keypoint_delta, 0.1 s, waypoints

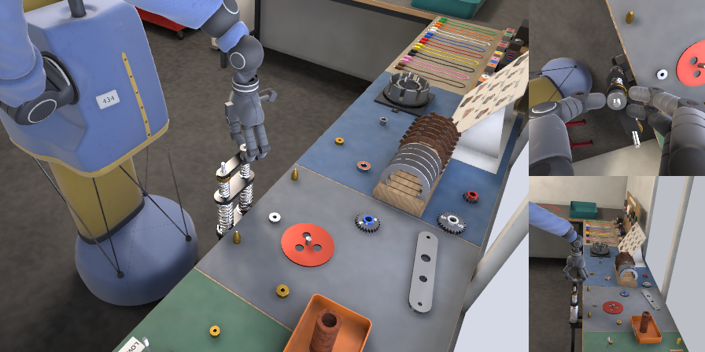R -28 639 783, 0 100 -1, 48 0 -88, 32, tips 0 -28 159, 15 27 160, -15 26 160. Base. Camera 782, 2 68 73, 100 -3 0

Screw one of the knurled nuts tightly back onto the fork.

R500500500492501489506501510t500500500i500500501m500500500 B500500500
